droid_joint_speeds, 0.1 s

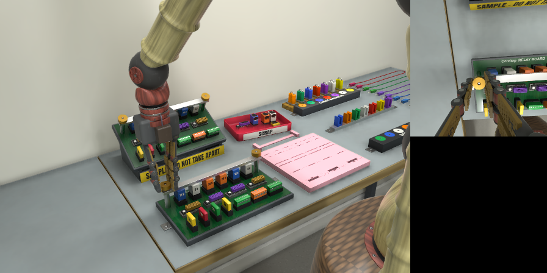R joints -25 14 34 92 0 40 -152, 529 229 94, -1 0 -100, -6 -100 0, 24. Torso joints 258. Base. Camera -160 514 589, 77 -45 -46, -53 -84 -6

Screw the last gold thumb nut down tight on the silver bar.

[0.02, 0.03, -0.01, -0.04, 0.07, 0.07, 2.06, 0.89, 0.000, 0.000, 0.000, 0.00]
